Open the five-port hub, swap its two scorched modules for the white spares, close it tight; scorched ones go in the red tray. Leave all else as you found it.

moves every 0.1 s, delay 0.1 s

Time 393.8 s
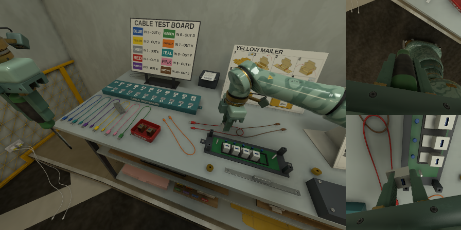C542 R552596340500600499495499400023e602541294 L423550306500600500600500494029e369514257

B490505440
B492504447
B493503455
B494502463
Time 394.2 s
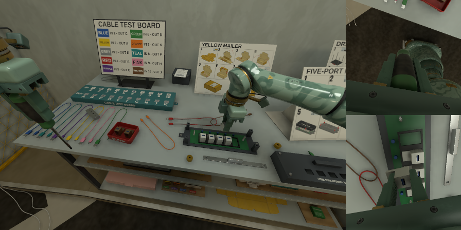C542 R552596340500600499495499400023e602541292 L423550306500600500600500494029e370514258

B495502471
B496502479
B498501488
hold
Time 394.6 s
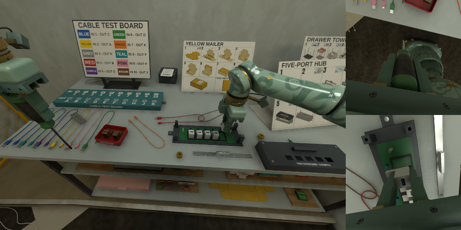C542 R552596340500600499495499400023e603541291 L423550306500600500600500494029e370514259

hold
hold
hold
R500499497
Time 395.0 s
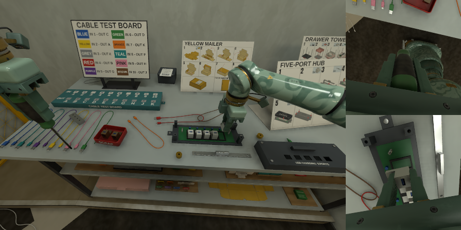C542 R552596340501600499495499400023e604541290 L423550306500600500600500494029e371514259

R500501495501500501500
R501509496
R501517498
R500521499
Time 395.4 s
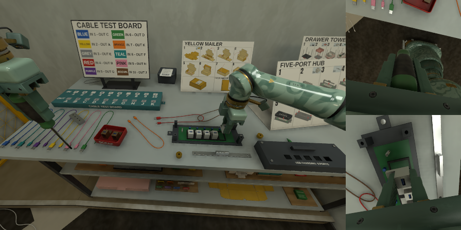C542 R552599339500600500495500400023e605543289 L423550306500600500600500494029e371514259

R499520500
R500512499
R500503499
hold
